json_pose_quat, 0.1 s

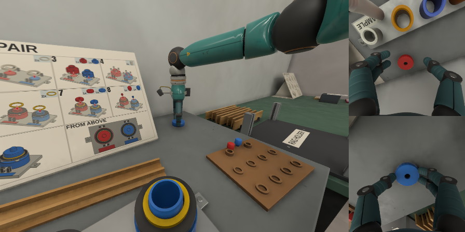R 606 -233 22, 1 -2 -100, 92 -40 2, 45, tips 0 -31 145, 12 31 147, -12 31 146. L 512 471 76, 0 0 -100, 26 97 0, 71, tips 0 45 146, 12 -43 147, -12 -43 146. Base. Head -23 20. Camera 193 -37 207, 86 -37 -34, -40 -92 0
{"right": {"position": [0.606, -0.233, 0.022], "rotation": [0.010, 0.836, 0.549, 0.001], "gripper": 0.045, "thumb": [0.000, -0.031, 0.145], "index": [0.012, 0.031, 0.147], "middle": [-0.012, 0.031, 0.146]}, "left": {"position": [0.512, 0.471, 0.076], "rotation": [0.002, -0.131, -0.991, 0.001], "gripper": 0.071, "thumb": [0.000, 0.045, 0.146], "index": [0.012, -0.043, 0.147], "middle": [-0.012, -0.043, 0.146]}, "base": [0.000, 0.000, 0.000], "head": [-0.408, 0.350]}

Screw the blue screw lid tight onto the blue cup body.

{"right": {"position": [0.606, -0.234, 0.022], "gripper": 0.029, "thumb": [0.000, 0.002, 0.132], "index": [0.012, 0.003, 0.137], "middle": [-0.012, 0.003, 0.137]}, "left": {"position": [0.512, 0.471, 0.075], "thumb": [0.000, 0.044, 0.146]}, "head": [-0.406, 0.350]}
